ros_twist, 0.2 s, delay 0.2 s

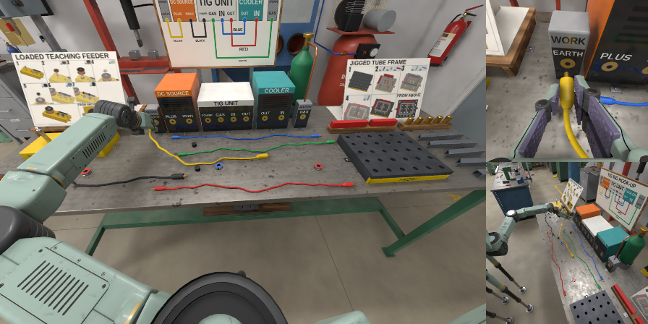R 965 161 85, 74 -13 -66, -16 -99 2, 21. Base. Camera 234 -24 501, 68 -21 -70, -30 -95 0

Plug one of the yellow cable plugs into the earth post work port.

twist: {linear: {x: 0.001, y: -0.001, z: -0.002}, angular: {x: 0.00, y: 0.00, z: -0.02}}
gripper: {position: 0.000}
cmd_vel: {linear: {x: 0.000, y: 0.000}, angular: {z: 0.00}}
